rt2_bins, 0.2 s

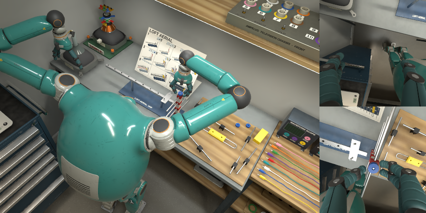R 410 -162 217, 0 0 -100, 24 -97 0, 31, tips 0 -24 145, 12 24 146, -12 24 146. L 215 377 334, 0 0 -100, 0 -100 0, 126, tips 0 75 145, 12 -74 147, -12 -74 147. Base. Camera -432 -409 1186, 57 24 -78, 46 -89 6

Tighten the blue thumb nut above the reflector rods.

0 127 128 128 128 128 211 193 128 128 128 128 128 128 128 128 128 128 128 128 128 128 128 0 128 128 128 128 128 128 128 128 128 128 128 128
